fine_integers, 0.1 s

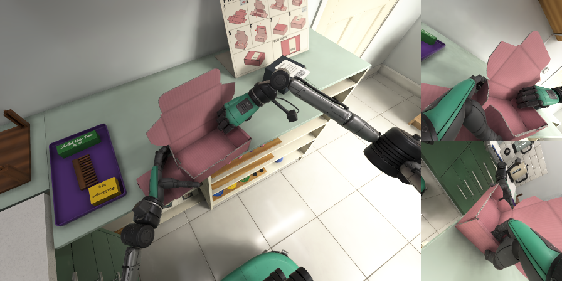R 602 -134 934, 36 9 -93, -13 99 4, 16, tips 15 33 123, 21 65 126, 4 64 125, -12 61 122, -27 62 109. L 553 58 938, 13 -97 -22, -99 -12 -7, 96, tips 15 31 112, 22 -126 111, 4 -124 114, -12 -122 113, -27 -114 94. Base. Camera 271 109 1464, 50 -25 -83, -49 -87 -3
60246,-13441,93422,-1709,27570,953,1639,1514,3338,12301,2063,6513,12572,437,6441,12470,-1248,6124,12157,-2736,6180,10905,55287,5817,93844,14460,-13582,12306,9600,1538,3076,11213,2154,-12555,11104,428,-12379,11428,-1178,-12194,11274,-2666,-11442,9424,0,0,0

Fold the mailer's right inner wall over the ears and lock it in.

60360,-13695,93236,-1486,27625,1813,129,1814,5488,11450,2046,4511,11871,437,5937,12267,-1210,5724,12001,-2737,6241,10908,55467,5760,93331,14461,-13409,12216,9600,1566,3046,11192,2155,-12475,11174,429,-12374,11428,-1171,-12157,11302,-2269,-11473,9326,2,-2,-2
